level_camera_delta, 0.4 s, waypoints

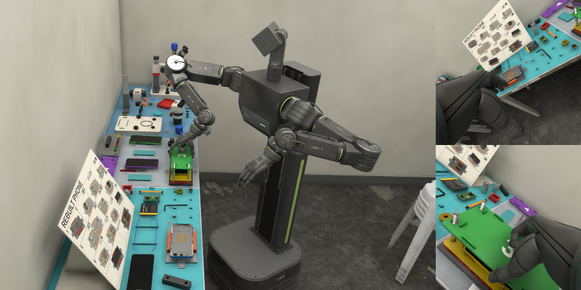R -87 927 1547, -1 98 -20, -97 -5 -23, 54, tips 13 -4 104, 17 29 61, 4 96 105, -10 93 101, -16 28 52. L 186 810 1199, 0 100 0, 94 0 33, 81, tips 13 10 103, 18 -89 104, 3 -90 105, -11 -90 102, -24 -88 86. Base. Camera 1016, 4 48 87, 100 -7 0

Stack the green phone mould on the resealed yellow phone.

R500503500500500500485t497508500i500500500m501491502r501492502 L500500500 B500500500
